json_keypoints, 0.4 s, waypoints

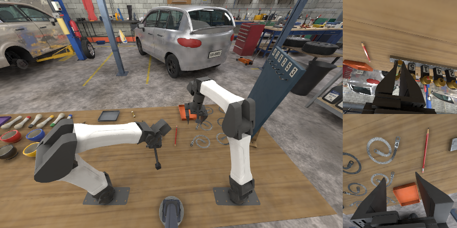R 404 -140 131, 5 4 -100, -1 100 4, 75. L 290 89 58, 59 3 -81, -7 100 -1, 11. Camera -77 0 651, 73 0 -68, 0 -100 0
{"right": {"points": [397.6, -145.0, 250.6, 404.2, -187.7, 129.0, 403.2, -92.8, 132.7]}, "left": {"points": [219.5, 85.0, 154.7, 288.7, 104.9, 57.4, 290.9, 73.5, 57.6]}}

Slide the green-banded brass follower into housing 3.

{"right": {"points": [397.8, -145.2, 250.4, 404.2, -188.0, 128.8, 403.2, -93.0, 132.5]}, "left": {"points": [221.9, 85.7, 152.6, 291.1, 101.2, 55.2, 292.8, 79.8, 55.4]}}
